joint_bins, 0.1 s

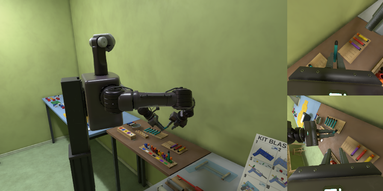R joints 89 21 -111 79 -36 36 105, 497 69 166, -24 66 -71, 74 -35 -58, 25. L joints 76 67 -113 121 -16 -37 -96, 486 184 107, 62 -22 -75, -47 -87 -14, 10. Torso joints 729. Base. Camera -94 -1100 741, 32 91 -26, 94 -34 -5

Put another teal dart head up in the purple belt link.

128 127 128 127 128 129 128 59 125 128 123 129 150 137 96 21 128 128 128 128
